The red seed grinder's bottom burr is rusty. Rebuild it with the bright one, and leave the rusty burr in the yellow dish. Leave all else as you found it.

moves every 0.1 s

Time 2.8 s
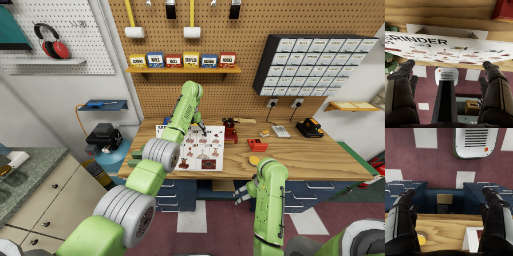C542 R570667312500600500400500495126t518426647i518574647m482574647r482426647e548631242 L498627384500600500600500505126t518574647i518426647m482426647r482574647e475585313 E498542

R499499499 L499499498
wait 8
R500499501 L498499498
R504497510500503500500t500506500i500494500m500494500r500506500 L493499497500499500500
R508495520500507500500t500512500i500489500m500489500r500511500 L486499495500498500500
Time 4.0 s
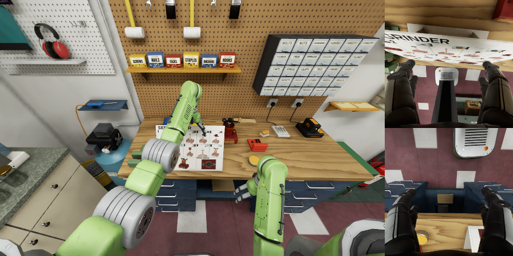C542 R571667315500600500400500498124t518430647i518570647m482570647r482430647e549631244 L497627384500600500600500506126t518574647i518426647m482426647r482574647e475585313 E498542

R512492531500510500500t500511500i500489500m500489500r500511500 L472500492500495500500
R515491537501511500500t500509499i500490499m500490499r500510499 L458500490500493500500
R518488538501512499500t500506500i500489500m500489500r500511500 L447500489500491500500
R520486536501513499500t500505500i500489500m500489500r500511500 L441500488500490500500
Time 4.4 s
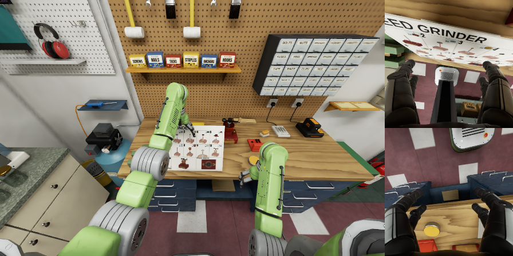C542 R578663330500600499401500514097t518442647i518555647m482555647r482445647e554628259 L480627380500600501599500516126t518574647i518426647m482426647r482574647e466590309 E498542

R525482531501514499500t500505500i500488500m500488500r500512500 L439500486499489500500
R529479526501514500500t500507500i500489498m500489498r500511498 L440500486499488500500
R532476520501514500500t500508500i500489493m500489493r500511493 L441500485499488501500
R534475516501514499500t500508500i500488487m500488487r500512487 L441501484499488501500
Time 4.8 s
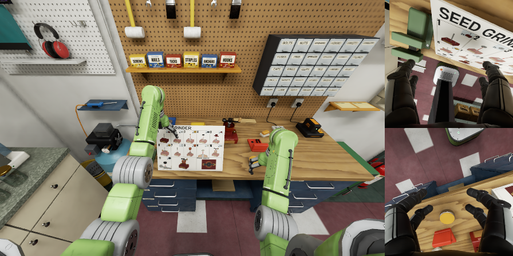C542 R590655341499600499406500534073t518451647i518540642m482540642r482460642e562621273 L456628375500600501595499533126t518574647i518426647m482426647r482574647e454593302 E498542

R535474513501514499500t500509497i500488486m500488486r500512486 L441501482499488500500
R535474511501514499500t500509493i500489491m500489491r500511491 L441501481499488500500
R535473511501513499500t500509490i500495496m500495496r500508496 L442501480499487501500
R535474511500513499500t500511487r500503499 L442502479499487501500
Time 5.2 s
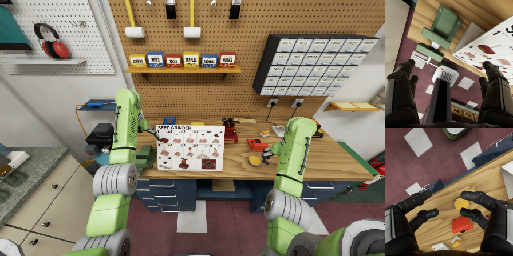C542 R605645346500600500414500552049t518463638i518528631m482528631r482473631e570611282 L432628367500600501587499549126t518574647i518426647m482426647r482574647e443594296 E498542

R535474511500513499500t500511491i500496500m500496500r500503500 L443502477499487500500
R534475510501513499500t500508495i500497500m500497500r500502500 L444502475499487500500
R528479508501511500500t500504500i500499500m500499500r500501500 L446502474499487501500
R520484505501508500500t500500502i500490496m500490496r500510496 L447502472500487501500
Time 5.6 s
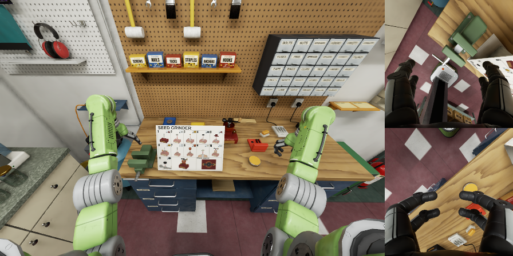C542 R618636351499600499424500566037t518473632i518526631m482526631r482475631e579601290 L409630357500600500577500564126t518574647i518426647m482426647r482574647e433595289 E498542

R510491502t500494501i500499500m500499500r500501500 L447502470500486500500
R502496500t500501499 L448502468499486500500
Rt500504498r500496502 L449503466499486501500
L451503465500487501500
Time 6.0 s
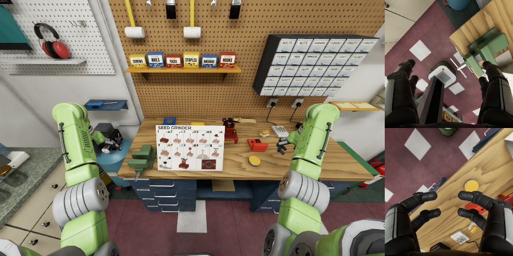C542 R620634352500600500426500567035t518474631i518524631m482524631r482476631e581599291 L388631344500600500562500579126t518574647i518426647m482426647r482574647e425596282 E498542

L453503463500487500500
Rr500499500 L454503462499486500500
L456503460499486501500
L458504458499486501500
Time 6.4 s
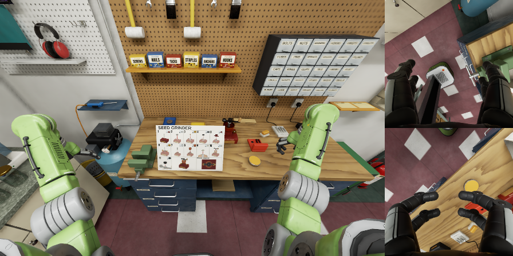C542 R620634352500600500426500567034t518475631i518525631m482525631r482475631e581599291 L369632328500600500545500589126t518574647i518426647m482426647r482574647e418597275 E498542

L460504456500486500500
L462503454500486500500
L464504452500486501500
L466504451499486501500
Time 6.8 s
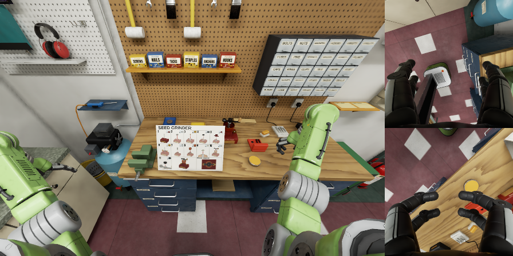C542 R620634352500600500426500567034t518475631i518525631m482525631r482475631e581599291 L353634309500600501526499597126t518574647i518426647m482426647r482574647e412599267 E498542

L468504450499486500500
L470504449499486500500
L472505447500486501500
L475504446500486501500
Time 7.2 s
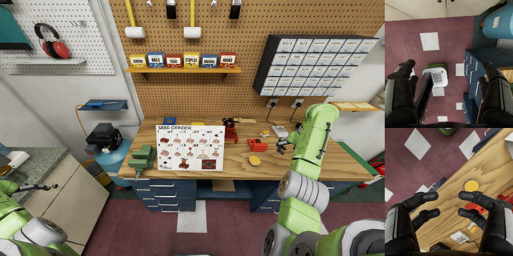C542 R620634352500600500426500567034t518475631i518525631m482525631r482475631e581599291 L341636287500600501506499600126t518574647i518426647m482426647r482574647e407600258 E498542

L478504445500486500500
L481505444499486500500
L485505447499487500500
L489504454499489500500
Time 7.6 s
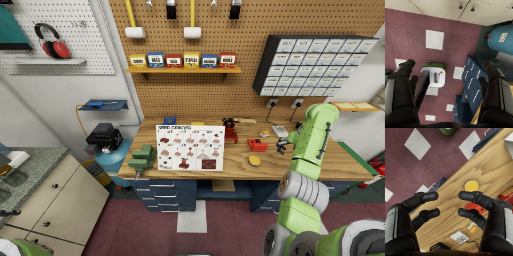C542 R620634352500600500426500567034t518475631i518525631m482525631r482475631e581599292 L334638265501600501486500599126t518574647i518426647m482426647r482574647e404602250 E498542

L493502469499493501500
L497501483499496501500
L499500490500498500500
L499500491500498500500
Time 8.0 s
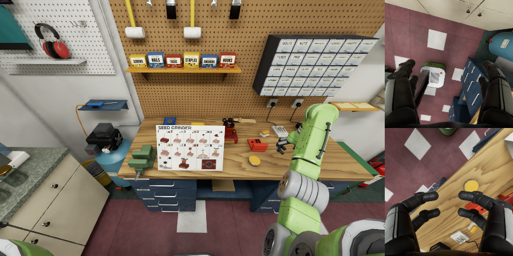C542 R620634352500600500426500567034t518475631i518525631m482525631r482475631e581600292 L332639258500600500480500598126t518574647i518426647m482426647r482574647e403603246 E498542

L499500494
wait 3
L501499499
hold
R501499498
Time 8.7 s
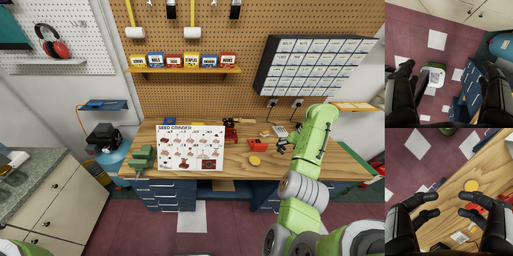C542 R620634352500600500426500567034t518475631i518525631m482525631r482475631e581600292 L332639257500600500480500598126t518574647i518426647m482426647r482574647e403603245 E498542

hold
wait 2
R501500498
R503501497499499499500
R505503495498498497500
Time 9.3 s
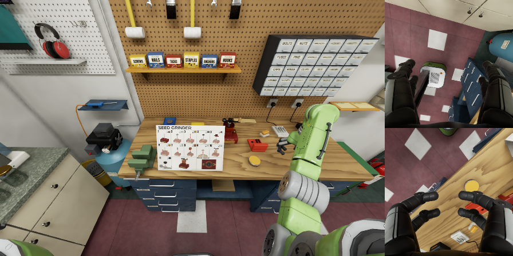C542 R621634351500600500425501567034t518475631i518525631m482525631r482475631e581599292 L332639257500600500480500598126t518574647i518426647m482426647r482574647e403603245 E498542

R508506493496496494500
R512508489494493492500
R515509486492491491500
R518510483489489489500
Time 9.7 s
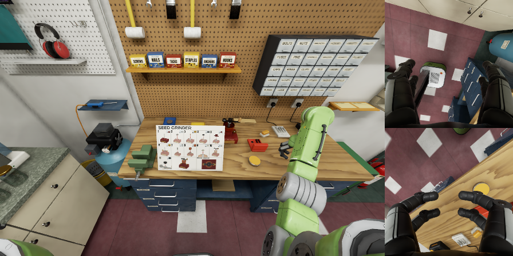C542 R626637348511599492420513559034t518475631i518525631m482525631r482475631e580601291 L332639257500600500480500598126t518574647i518426647m482426647r482574647e403603245 E498542

R521510480486487487500
R524508477484484486500
R527505476481482484500
R529502475477480483500
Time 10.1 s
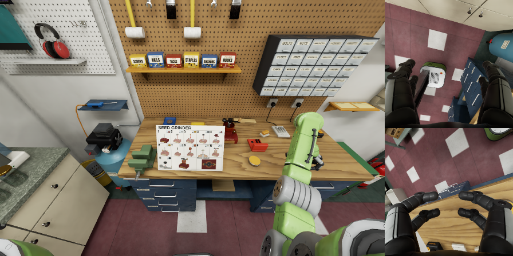C542 R636641338534591476415540534034t518475631i518525631m482525631r482475631e577604290 L332639257500600500480500598126t518574647i518426647m482426647r482574647e403603245 E498542

R529496475473478483500
R529490476469477482500e489515495
R528483479465476482500e488517494
R525476484461475482500e487517493
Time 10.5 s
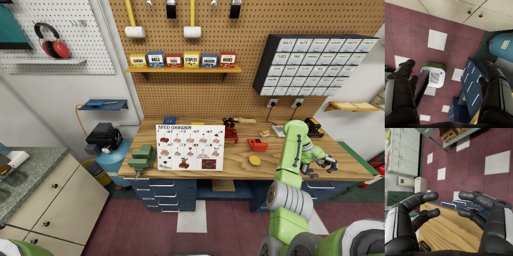C542 R649636329564564458425565484034t518475631i518525631m482525631r482475631e573609288 L332638257500600500480500598126t518574647i518426647m482426647r482574647e403602246 E498542

R521468491457475481500e487516491
R515462500454476479500e486517490
R508456510452478477500e486517488
R499453521452479475500e486517487
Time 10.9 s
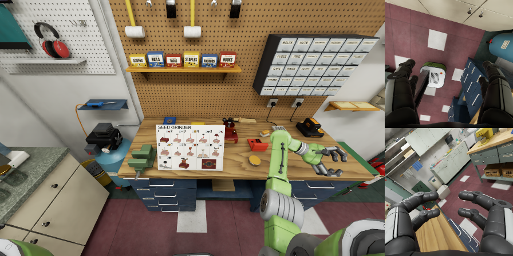C542 R656621328588521458454555431034t518475631i518525631m482525631r482475631e568615284 L332638257500600500480500598126t518574647i518426647m482426647r482574647e403602246 E498542

R488452532454480472500
R476453542458480469500
R464458549462479467500
R453464555467477467500
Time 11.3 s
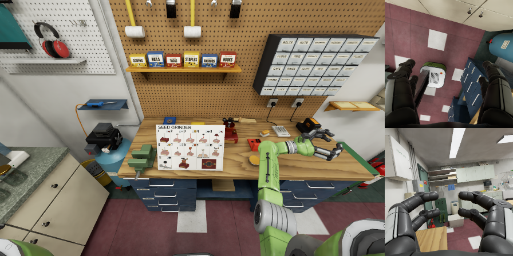C542 R647598346591460495496505400034t518475631i518525631m482525631r482475631e562621277 L332638257500600500480500598126t518574647i518426647m482426647r482574647e403602246 E498542

R443474558472473468500
R435484558475470471500
R431498556476469476500
R431509552475470480500
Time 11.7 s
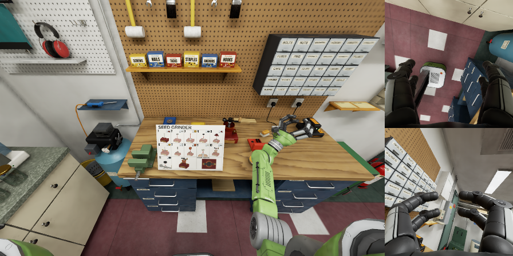C542 R620590372561435546528464411034t518475631i518525631m482525631r482475631e558626270 L332638257500600500480500598126t518574647i518426647m482426647r482574647e404602246 E498542

R434521546472474483500
R439529539469479485500
R447532531468485485500
R457532524467492484500
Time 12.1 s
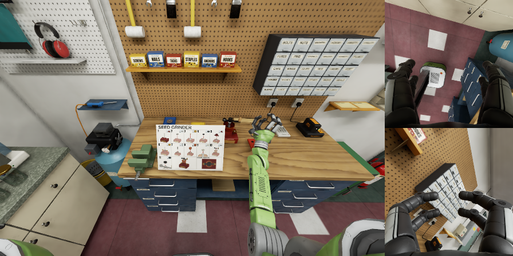C542 R593601390529453583538426445034t518475631i518525631m482525631r482475631e555626263 L332638257500600500480500598126t518574647i518426647m482426647r482574647e404602246 E498542

R469527517468498482500
R481519510470504479500
R493508504472508477500
R503497498474512476500
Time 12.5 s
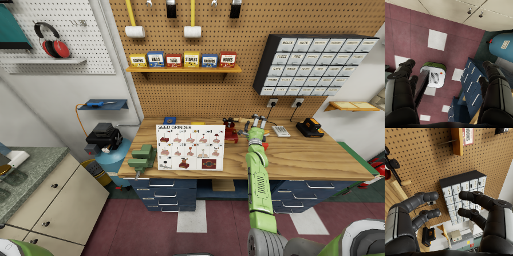C542 R584611395522485596510402482034t518475631i518525631m482525631r482475631e553624260 L332638257500600500480500598126t518574647i518426647m482426647r482574647e404602246 E498542

R515486491477519476500
R526476483479522476500
R533470476480523478500
R537470469481525482500
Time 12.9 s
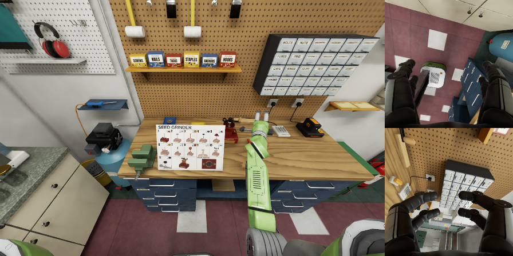C542 R594603389548502588476404515034t518475631i518525631m482525631r482475631e552624261 L332638257500600500480500598126t518574647i518426647m482426647r482574647e404602246 E498542

R540476465481526488500
R542487465480525494500
R542503470479523501500
R541521476478521509500
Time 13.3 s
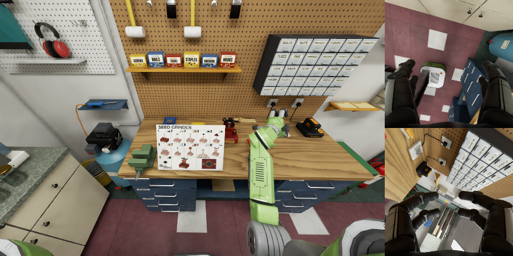C542 R611598375575517564477416549034t518475631i518525631m482525631r482475631e553618265 L332638257500600500480500598126t518574647i518426647m482426647r482574647e404602246 E498542

R540537482476519516500
R536548486475516521500
R532553486475513525500
R526550483476511526500
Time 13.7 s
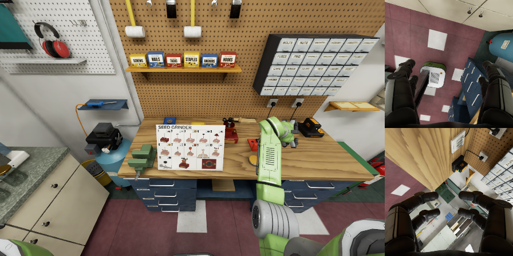C542 R626617368577554534511436576034t518475631i518525631m482525631r482475631e559610277 L332638257500600500480500598126t518574647i518426647m482426647r482574647e404602246 E498542

R522542478476509526500
R517532475477507524500
R513522474479505522500
R509515475482503521500
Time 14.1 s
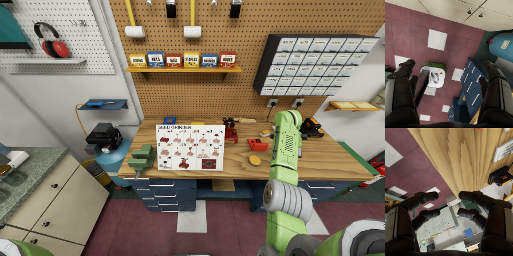C542 R633633358556583503536472589034t518475631i518525631m482525631r482475631e568600287 L332638257500600500480500598126t518574647i518426647m482426647r482574647e403602245 E498542

R504507479485501520500
R499501486489499519500
R493496493494496517500
R488493499498495516500
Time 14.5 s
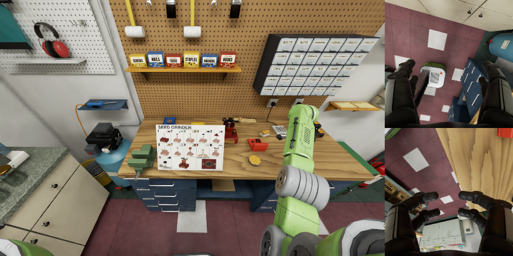C542 R632634351533594489538498592034t518475631i518525631m482525631r482475631e575590291 L332638257500600500480500598126t518574647i518426647m482426647r482574647e403602245 E498542

R485491503500495514500
R483490506501494513500
R481491508503494512500
R481490509504495511500
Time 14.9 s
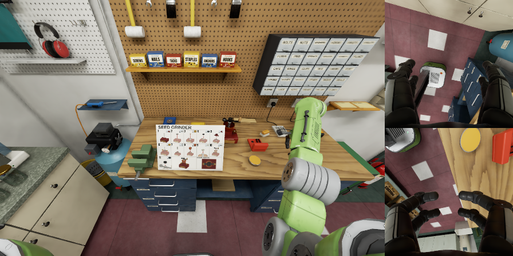C542 R624631354516598492530503595034t518475631i518525631m482525631r482475631e577583293 L332638257500600500480500598126t518574647i518426647m482426647r482574647e403602245 E498542

R483491508504495509500
R485491507503495508500
R486492505503496507500
R489493504503497506500
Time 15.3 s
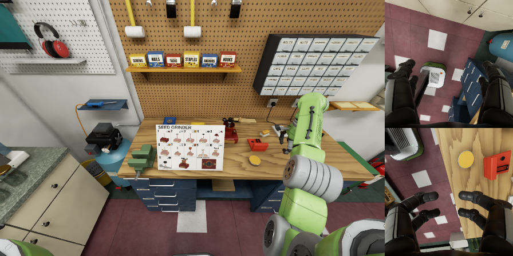C542 R618628357506600497524501597034t518475631i518525631m482525631r482475631e577581293 L332638257500600500480500598126t518574647i518426647m482426647r482574647e403602245 E498542

R492495503502498504500
R495497502501499503500
R497498500501499502500
hold
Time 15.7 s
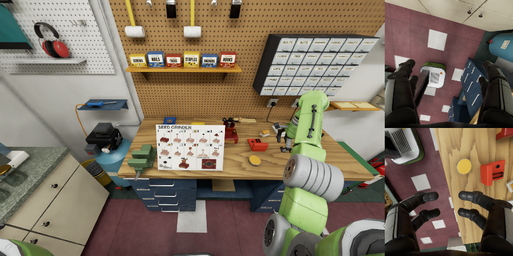C542 R614626359500600500521500598034t518475631i518525631m482525631r482475631e577580293 L332638257500600500480500598126t518574647i518426647m482426647r482574647e403602245 E498542

hold
R490501506500501500500e497507506 Le500499500
R477502514500503500500
R463504519500505500500
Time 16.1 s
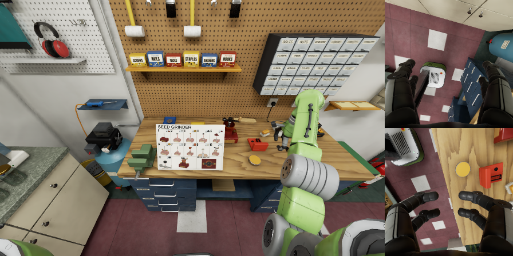C542 R609626362500600500523500597034t518475631i518525631m482525631r482475631e575581295 L332637257500600500480500598126t518574647i518426647m482426647r482574647e403601246 E498542

R454504521500507500500
R448506518500509500500
R446505514501511500500
R445506509501511501500
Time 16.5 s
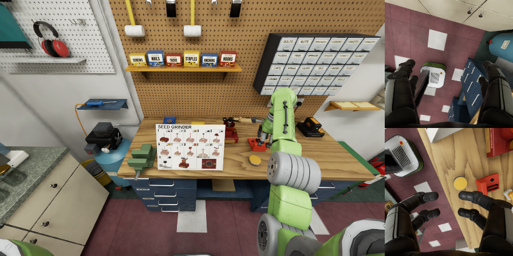C542 R589628369501600500535500594034t518475631i518525631m482525631r482475631e566581297 L332637257500600500480500598126t518574647i518426647m482426647r482574647e404601245 E498542

R446505504500511501500
R446506499500511501500
R446506495500511501500
R446506490500509501500
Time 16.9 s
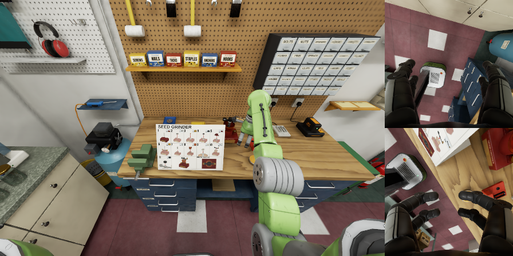C542 R566630370500600500549500587034t518475631i518525631m482525631r482475631e556584295 L332637257500600500480500598126t518574647i518426647m482426647r482574647e404601245 E498542

R449505486500508501500
R460504485500505501500
R473503487499503501500
R487502492
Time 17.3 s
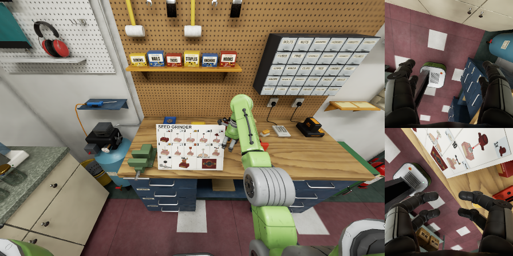C542 R548632365500600500556499583034t518475631i518525631m482525631r482475631e550586289 L332638257500600500480500598126t518574647i518426647m482426647r482574647e404601246 E498542

R497501496
R501500499500500500500
hold
hold
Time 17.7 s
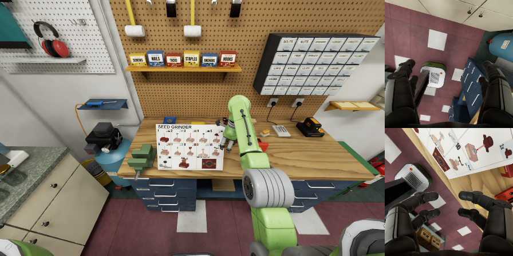C542 R547633364500600500557500582034t518475631i518525631m482525631r482475631e548586288 L332637257500600500480500598126t518574647i518426647m482426647r482574647e404601245 E498542

R501498498e500502502
R501494498e500499502 L501494498e500495500
R501487499e500490502 L501486499e500487500
R502481500e500482501 L501480499e499481501
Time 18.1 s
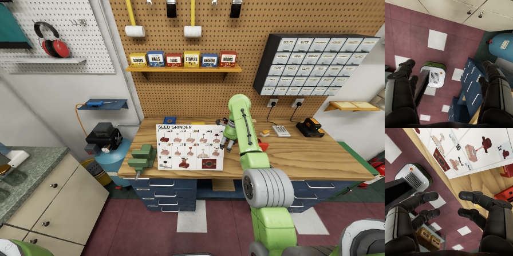C542 R547631364500600500557500582034t518475631i518525631m482525631r482475631e549585289 L332636257500600500480500598126t518574647i518426647m482426647r482574647e404599245 E498542

R502482499e500482501 L502482499e499483501
R502488498e500488500 L502488499e500488500
R501495498 L501495499e501495500
Le500499500
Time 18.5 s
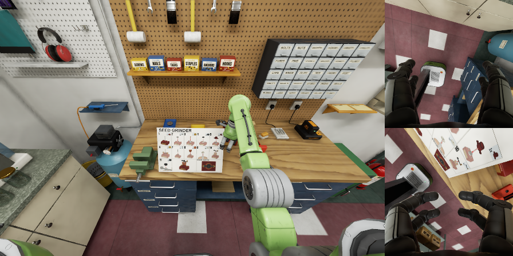C542 R547632364500600500557500582034t518475631i518525631m482525631r482475631e549586289 L332637257500600500480500598126t518574647i518426647m482426647r482574647e404600246 E498542

hold
hold
hold
B501498501
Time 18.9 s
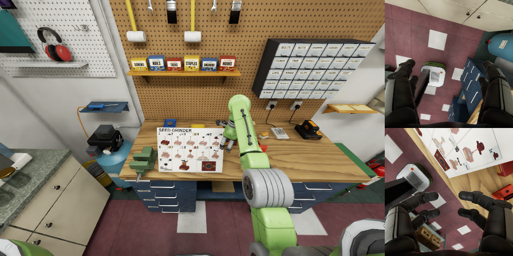C542 R547632364500600500557500582034t518475631i518525631m482525631r482475631e549586288 L332637257500600500480500598126t518574647i518426647m482426647r482574647e404600245 E498542

B502493505
B504484511
B507475517
B510467522
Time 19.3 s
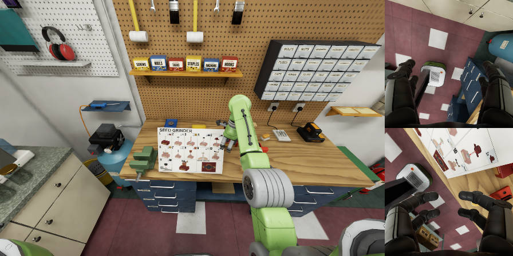C542 R548632364501600500557500582034t518475631i518525631m482525631r482475631e551586289 L333638258501600500480500598126t518574647i518426647m482426647r482574647e407600246 E498542

B512460526
L504497500 B514453531
B516447536
B518442540
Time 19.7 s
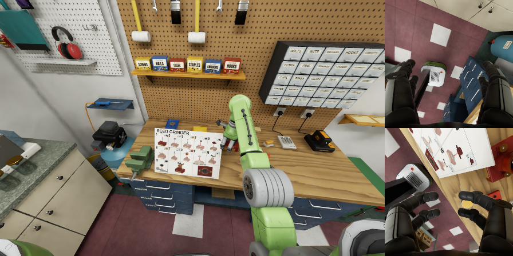C542 R547632364500600500557500582034t518475631i518525631m482525631r482475631e549586289 L333637257500600500480500598126t518574647i518426647m482426647r482574647e405600246 E498542

B519438542
B521434544
R502500500 B522432546
B522430548
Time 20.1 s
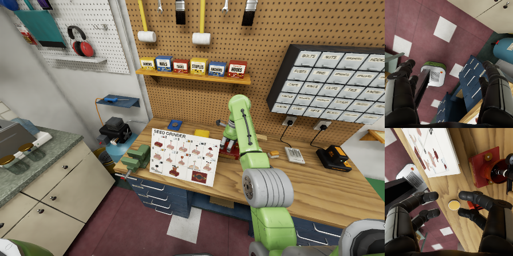C542 R547632364500600500557500582034t518475631i518525631m482525631r482475631e549586290 L332637258500600500480500598126t518574647i518426647m482426647r482574647e405600246 E498542

B522430548
B522430547
B522432545
B520435544
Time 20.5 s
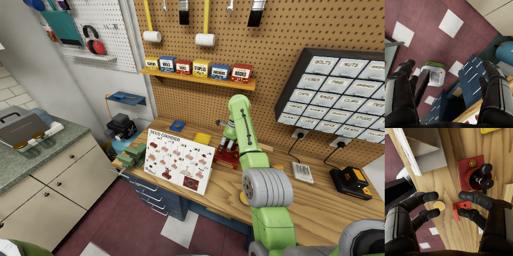C542 R547632364500600500557500582034t518475631i518525631m482525631r482475631e548586289 L332637257500600500480500598126t518574647i518426647m482426647r482574647e403600246 E498542

B519440541
B517444538
B516450534
B513456530
